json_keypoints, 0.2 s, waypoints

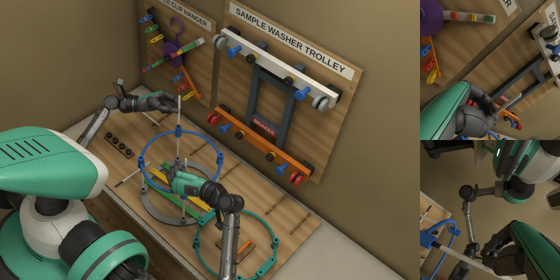R 392 -65 1139, 52 81 -27, -84 55 3, 0, tips 15 42 124, 24 51 125, 6 51 125, -10 41 61, -21 40 55. L 572 132 1121, 11 -99 -5, -99 -11 -3, 1, tips 20 -45 122, 23 -61 125, 6 -60 124, -10 -43 56, -22 -41 51. Base. Camera -186 -659 2204, 51 43 -75, 69 -73 6
{"right": {"points": [329.4, -162.1, 1171.1, 400.1, -70.1, 1138.9, 383.4, -59.2, 1139.6], "thumb": [15.0, 42.3, 124.4], "index": [23.9, 50.7, 125.5], "middle": [6.4, 50.8, 125.0], "ring": [-9.5, 40.7, 60.7], "little": [-21.1, 40.3, 54.7]}, "left": {"points": [558.7, 251.3, 1126.8, 561.7, 131.0, 1120.4, 582.2, 133.3, 1121.0], "thumb": [19.8, -44.7, 122.5], "index": [22.6, -60.7, 125.0], "middle": [6.4, -59.9, 124.2], "ring": [-10.0, -43.3, 55.7], "little": [-21.7, -41.3, 51.1]}, "base": [0.0, 0.0, 0.000]}

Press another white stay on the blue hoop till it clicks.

{"right": {"points": [329.2, -162.9, 1171.1, 399.9, -70.8, 1139.2, 383.1, -59.9, 1139.8], "thumb": [15.0, 45.6, 123.0], "index": [22.6, 48.0, 124.5], "middle": [6.0, 49.1, 124.0], "ring": [-9.7, 40.9, 60.7], "little": [-20.3, 40.0, 55.2]}, "left": {"points": [558.7, 249.6, 1127.9, 561.7, 129.4, 1121.4, 581.5, 131.5, 1121.9], "thumb": [19.0, -65.4, 111.8], "index": [21.6, -48.9, 120.6], "middle": [5.7, -49.8, 119.9], "ring": [-10.2, -43.6, 55.5], "little": [-21.0, -40.5, 52.0]}, "base": [0.1, 0.1, 0.000]}
